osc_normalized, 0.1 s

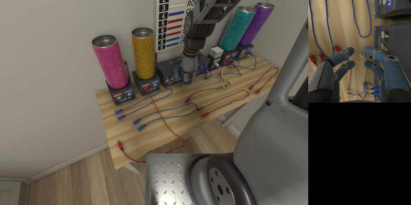R 727 50 84, 3 1 -100, 93 36 3, 22, tips 18 -19 147, 18 19 147, -18 19 146, -18 -19 147. Base. Head 0 55. Camera 304 190 493, 58 0 -82, 0 -100 0

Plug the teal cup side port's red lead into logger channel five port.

[-0.015, -0.008, 0.000, 0.002, 0.004, -0.312, 0.65, 0.000, 0.000, 0.000, 0.000, 0.000, 0.000, 0.000, 0.000, 0.000, 0.000, 0.000, 0.000, 0.000, 0.000, 0.000, 0.000, 0.000]
